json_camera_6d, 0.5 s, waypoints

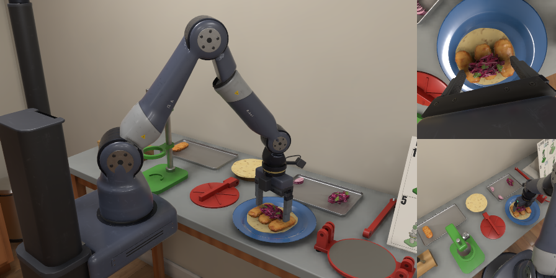R 188 206 1216, 2 93 37, 58 29 -76, 104. Base. Camera 690, -2 -93 -37
{"arm": {"position": [0.188, 0.206, 1.216], "rotation": [0.817, -0.229, 0.529, 0.576, 0.294, -0.763], "gripper": 0.104}, "base": [0.000, 0.000, 0.000]}

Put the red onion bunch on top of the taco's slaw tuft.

{"arm": {"position": [0.190, 0.175, 1.209], "rotation": [0.817, -0.229, 0.529, 0.576, 0.294, -0.762], "gripper": 0.104}, "base": [0.000, 0.000, 0.000]}
